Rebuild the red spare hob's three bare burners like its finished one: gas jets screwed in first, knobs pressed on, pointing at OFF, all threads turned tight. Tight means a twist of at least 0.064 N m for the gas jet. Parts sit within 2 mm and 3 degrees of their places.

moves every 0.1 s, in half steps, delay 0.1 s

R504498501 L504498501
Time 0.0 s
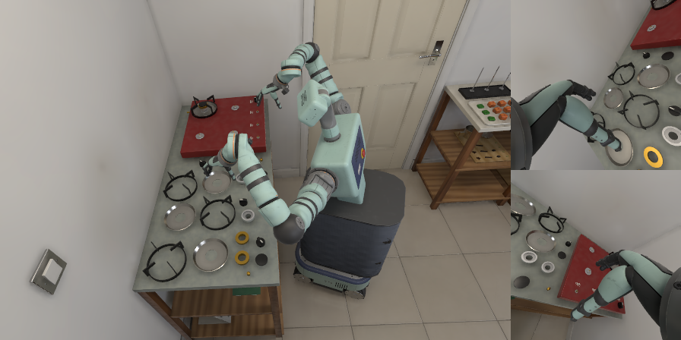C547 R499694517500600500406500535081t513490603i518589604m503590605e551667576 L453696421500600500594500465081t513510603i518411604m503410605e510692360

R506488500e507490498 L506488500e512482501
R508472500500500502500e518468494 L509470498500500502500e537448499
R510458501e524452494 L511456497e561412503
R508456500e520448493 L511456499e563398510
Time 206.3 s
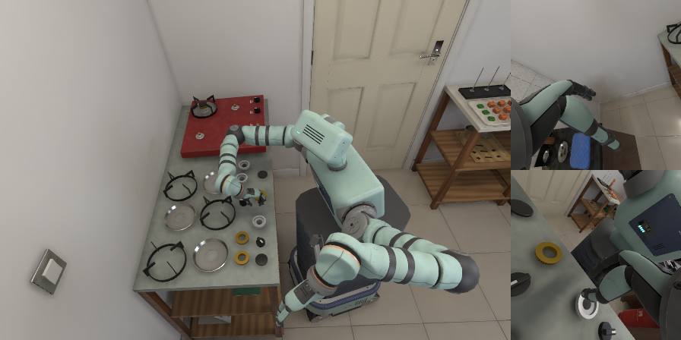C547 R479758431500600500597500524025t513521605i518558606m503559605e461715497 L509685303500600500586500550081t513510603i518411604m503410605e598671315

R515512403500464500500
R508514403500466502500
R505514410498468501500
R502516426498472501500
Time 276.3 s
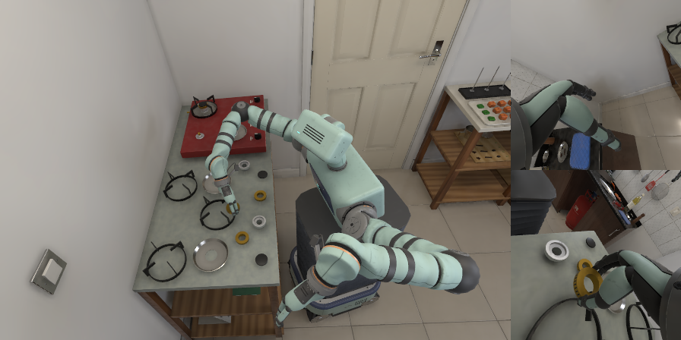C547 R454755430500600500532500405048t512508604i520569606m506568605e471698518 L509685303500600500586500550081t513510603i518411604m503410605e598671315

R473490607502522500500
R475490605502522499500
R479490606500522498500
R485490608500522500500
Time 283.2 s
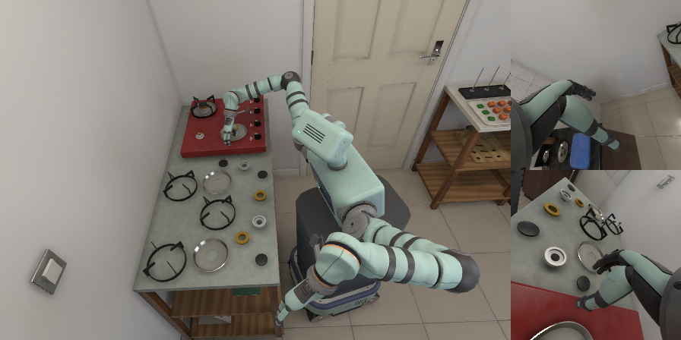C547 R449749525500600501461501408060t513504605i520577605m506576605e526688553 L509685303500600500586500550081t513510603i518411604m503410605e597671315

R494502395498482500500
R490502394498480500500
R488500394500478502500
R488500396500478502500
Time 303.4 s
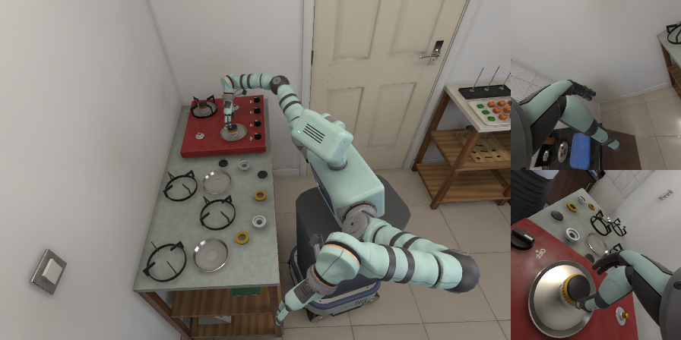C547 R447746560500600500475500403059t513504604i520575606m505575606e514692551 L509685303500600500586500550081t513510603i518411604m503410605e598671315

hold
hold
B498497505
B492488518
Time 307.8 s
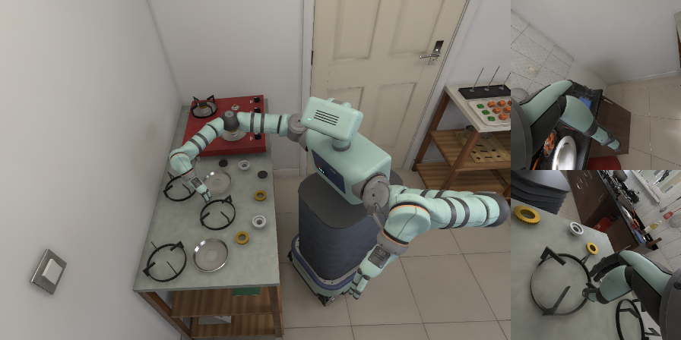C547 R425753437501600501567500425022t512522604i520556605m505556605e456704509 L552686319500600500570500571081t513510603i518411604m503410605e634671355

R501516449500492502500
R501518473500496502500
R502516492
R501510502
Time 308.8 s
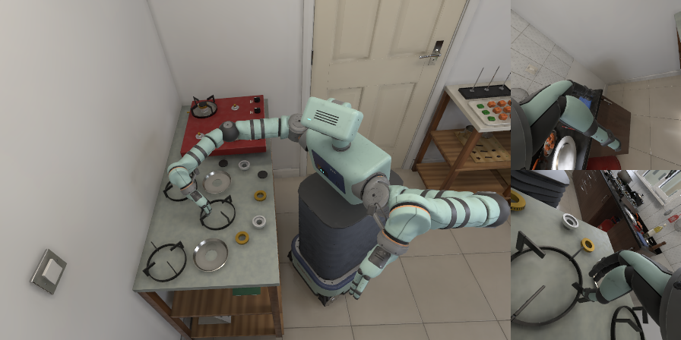C547 R425758427500600500570500429022t512522604i520556605m505556605e455708496 L552686319500600500570500571081t513510603i518411604m503410605e634671355

hold
hold
hold
R501496502
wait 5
R501508504
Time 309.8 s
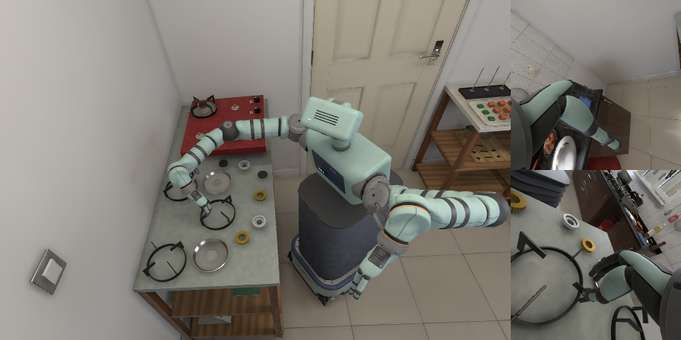C547 R425758428500600500570500429022t512522604i520556605m505556605e455708496 L552685319500600500570500571081t513510603i518411604m503410605e634671355

R501520504500498500500
R501526504
R501528504t500503500i500499500m500497500
R501522502t500505500i500496500m500495500
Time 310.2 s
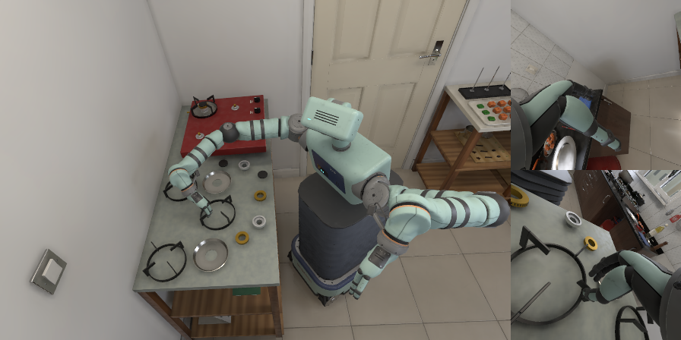C547 R424762428500600500571500429022t512522604i520556605m505556605e455710496 L552686319500600500570500571081t513510603i518411604m503410605e634671355

R502514500m500494500
Rt500504500i500496500m500494500
R503500503t500504500i500496500m500494500
Rt500504500i500496500m500494499
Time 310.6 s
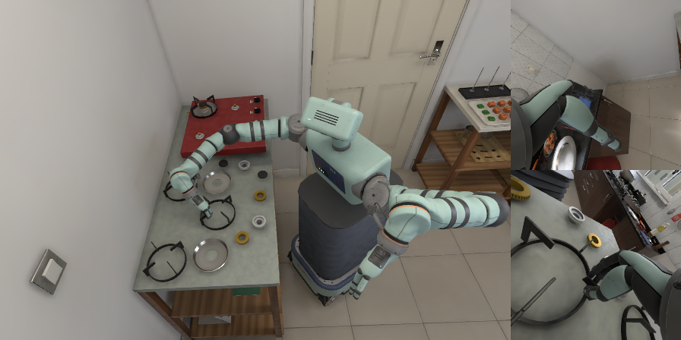C547 R424766428500600500571500429012t512527604i520552605m505550606e455712495 L552685319500600500570500571081t513510603i518411604m503410605e634671355

Rt500504500i500496500m500494499
Rt500504500i500496500m500499500
Rt500505500i500496500
Rt500499500i500495500
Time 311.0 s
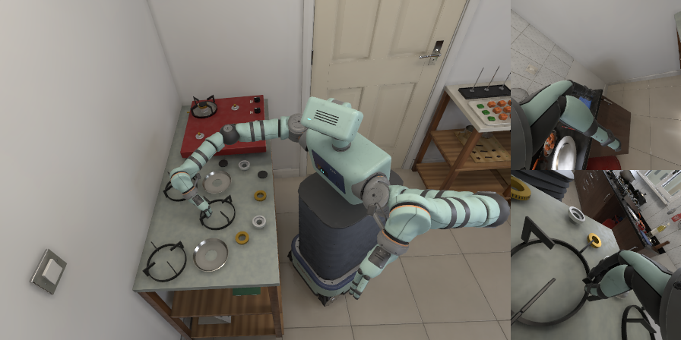C547 R424766428500600500571500429003t513531605i520548605m505545606e455712495 L552685319500600500570500571081t513510603i518411604m503410605e634671355

Rt500499500i500495500
Rt502518492i498492496m499490495
Rt505536480i496485492m498483490
Rt508545467i495480487m498479485
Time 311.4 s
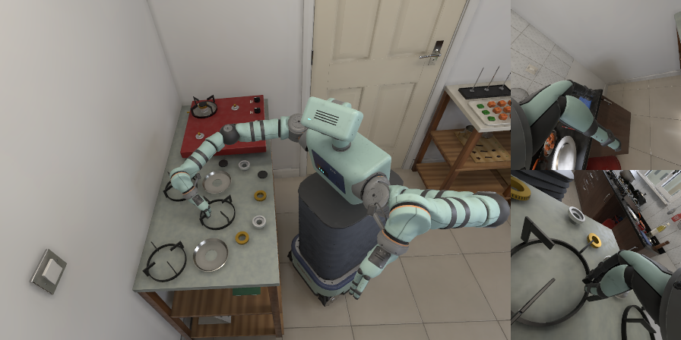C547 R424766428500600500571500429000t513531605i520544606m505544605e455712495 L552686319500600500570500571081t513510603i518411604m503410605e634671355

Rt508543468
Ri495479487
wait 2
R501482502
R503468505500504500500
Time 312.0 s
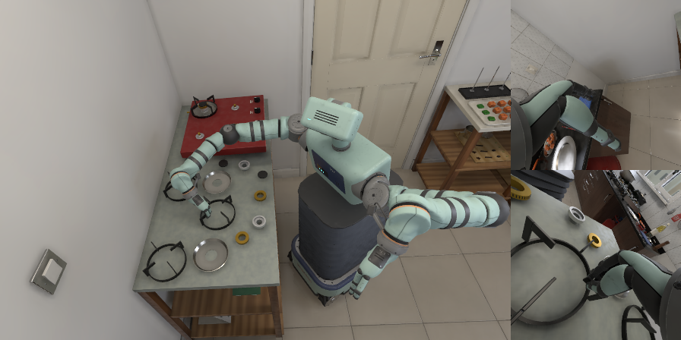C547 R424766428500600500571500429000t513534604i519544605m505544605e455712495 L552685319500600500570500571081t513510603i518411604m503410605e634671355

R505454514500508498500
R505442530500512498500
R508444556500518498500
R510452581501522496500e513468586
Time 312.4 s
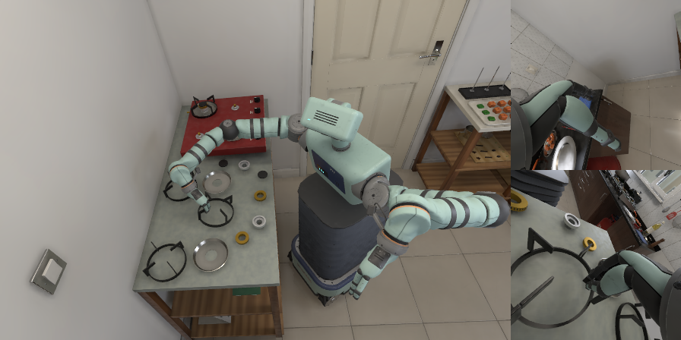C547 R425758431501600500567500425000t513534604i519545605m505543604e455708501 L552686319500600500570500571081t513510603i518411604m503410605e634671355

R512462598501522494500
R512470604501522494500
R514474607501524494500
R513476609502526492500
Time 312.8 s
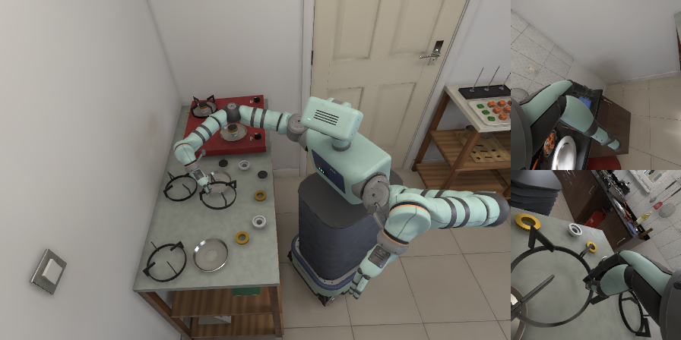C547 R426750451503600500553499415000t513534604i519545605m505543604e459701523 L552685319500600500570500571081t513510603i518411604m503410605e634671355

R513476609502528492500
R514476607501532494500t506541469m498480487
R512476606501534494500
R514476607500534494500
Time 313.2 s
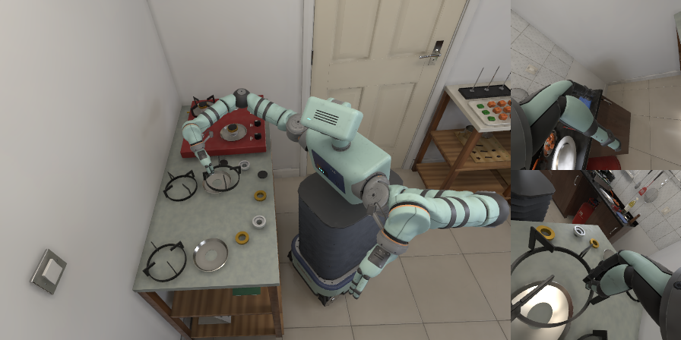C547 R429745475507600500533498405000t513534604i519545605m505543604e471697543 L552685319500600500570500571081t513510603i518411604m503410605e634671355

R514476607500534494500
R512476606501534494500
R512476606501534494500
R514476607500536494500
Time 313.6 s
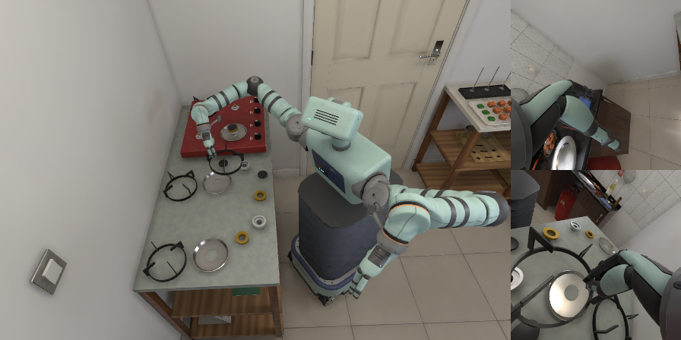C547 R431741498510599497506497400000t513534604i519545605m505544604e487691557 L552685319500600500570500571081t513510603i518411604m503410605e634671354

R514476605499536496500
R512476604499536496500e556490525
R514476605497534495500
R514476605497534495500
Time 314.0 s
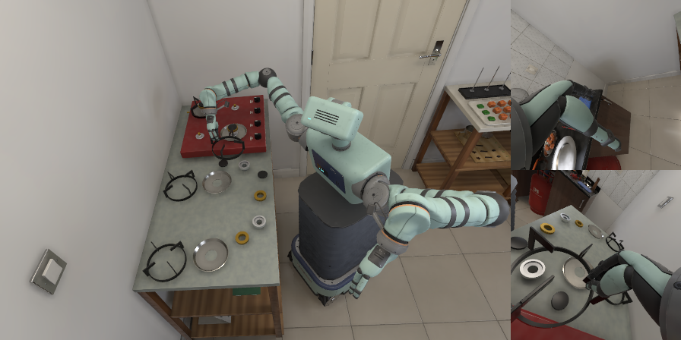C547 R433736522512599493478496402000t513534604i519545605m505544604e501687564 L552685319500600500570500571081t513510603i518411604m503410605e634671354

R514476605499532496500
R512476604499528496500
R512478604499526496500
R515484603497526495500
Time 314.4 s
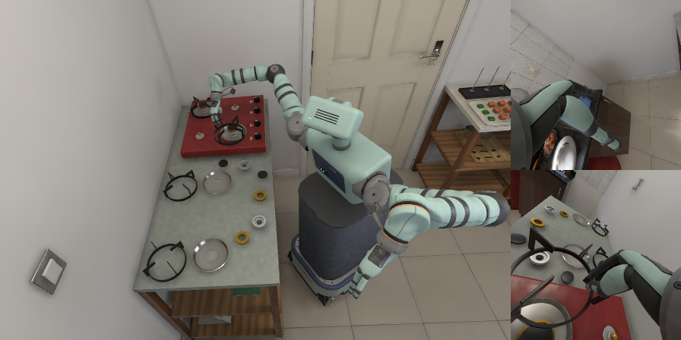C547 R436732546512599488455494411000t513534604i519545605m505544604e511685566 L552685319500600500570500571081t513510603i518411604m503410605e634671354

R513504594497526497500e501508502
R511526579499524498500e497514505
R507540551499518498500
R504546524499514498500
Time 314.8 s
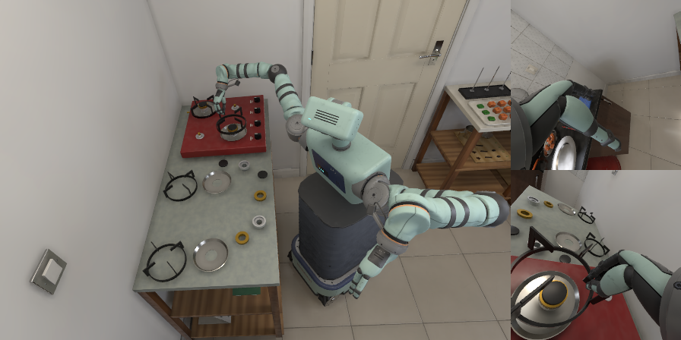C547 R438734566511598483438494422000t513534604i519545605m505544604e512686567 L552685319500600500570500571081t513510603i518411604m503410605e634671354

R502538507500510498500
R502522499
R503506497
R502498499
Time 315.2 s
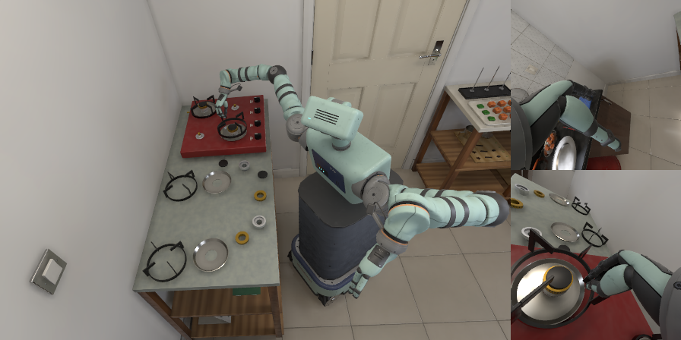C547 R438743570511598482432494427000t513534604i519545605m505544604e512687568 L551685319500600500570500571081t513510603i518411604m503410605e634671354

hold
hold
R504494499498500500500
Rt506541470i495477486m498481487
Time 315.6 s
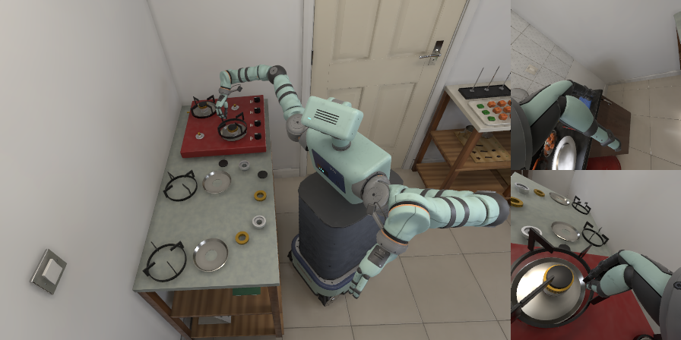C547 R438743570511598482432494426000t513534604i519545605m505544604e512688568 L552685319500600500570500571081t513510603i518411604m503410605e634671354

hold
hold
hold
hold
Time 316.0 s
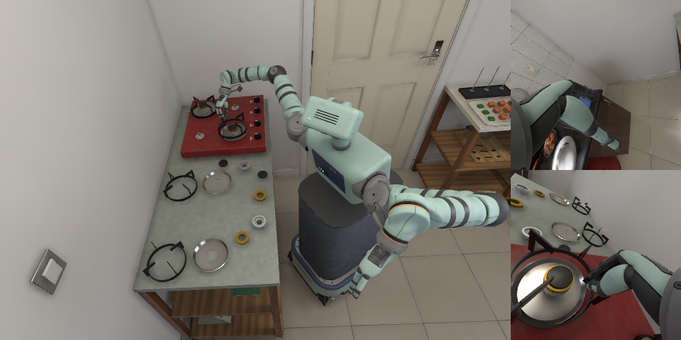C547 R438743570511598481432494427000t513534604i519545605m505543604e512688568 L552685319500600500570500571081t513510603i518411604m503410605e634671354

hold
hold
R503494497
hold
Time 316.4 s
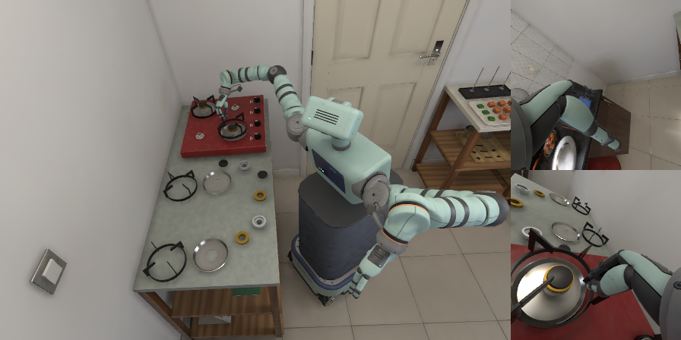C547 R438743570511598481432494427000t513534604i519545605m505543604e512688568 L552685319500600500570500571081t513510603i518411604m503410605e634671354

hold
R502494499
hold
hold
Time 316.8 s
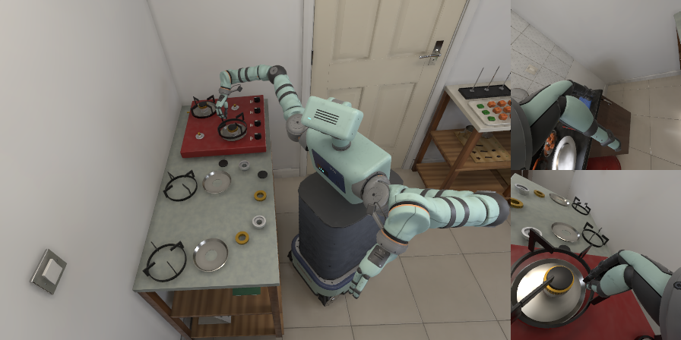C547 R438743569511598481432494427000t513534604i519545605m505543604e512687568 L552685319500600500570500571081t513510603i518411604m503410605e634671354

hold
hold
hold
R504504499500496500500
R504514499502494500500
